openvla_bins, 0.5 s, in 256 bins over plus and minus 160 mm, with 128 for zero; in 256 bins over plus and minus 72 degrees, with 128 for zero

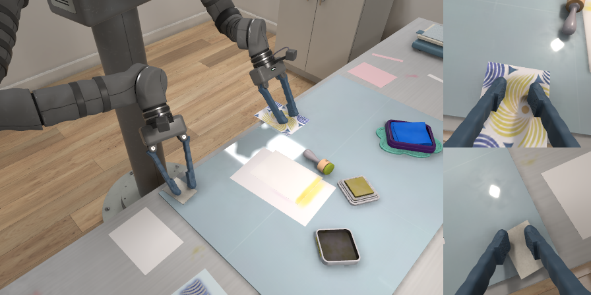R -91 91 802, 32 94 15, -87 35 -35, 22. L 191 -94 989, 44 87 21, -73 48 -49, 32. Camera 1424, -1 -72 -70

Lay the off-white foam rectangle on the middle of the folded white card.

119 121 134 128 135 135 44 127 123 125 128 128 128 147
